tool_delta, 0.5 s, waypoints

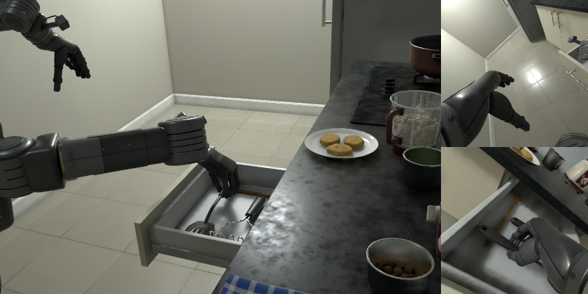R -31 673 1151, 3 100 10, 94 0 -34, 16, tips 15 29 124, 21 59 126, 4 59 125, -13 57 122, -27 55 109. L -420 339 1198, 0 100 0, -39 0 -92, 96, tips 15 12 123, 21 -106 124, 4 -106 125, -13 -107 122, -28 -104 102. Camera 715, -3 42 90, 100 7 0

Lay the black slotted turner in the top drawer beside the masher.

R498501516500500500485t499518494i499488496m500497498r501495499l500500500 L500500500500500500500
